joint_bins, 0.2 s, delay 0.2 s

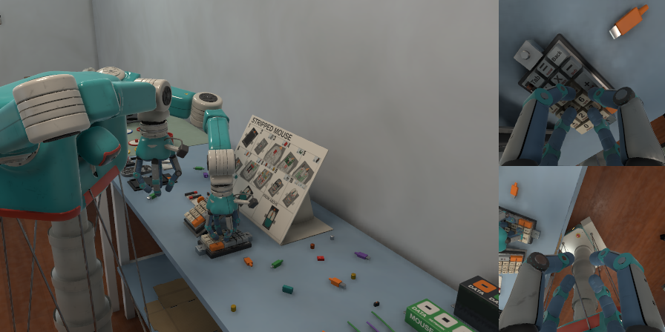R joints 105 66 -83 129 -71 81 69, 336 -185 262, 1 -1 -100, -97 -24 -1, 29, tips 0 -21 123, 22 0 123, 0 21 123, -21 0 123. L joints 80 17 -83 77 -99 77 23, 449 -3 45, 1 -1 -100, 60 -80 1, 24, tips 0 19 123, 19 0 123, 0 -18 123, -19 0 123. Torso joints 436. Base. Camera 660 -1132 702, -11 92 -37, 99 12 1

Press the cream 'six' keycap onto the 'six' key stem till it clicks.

128 128 128 128 128 128 128 59 128 128 128 128 128 128 128 128 128 128 128 128 129 129 129 129 129 129 134 42 128 125 128 123 128 128 128 132 128 132 128 128 128 128 128 128
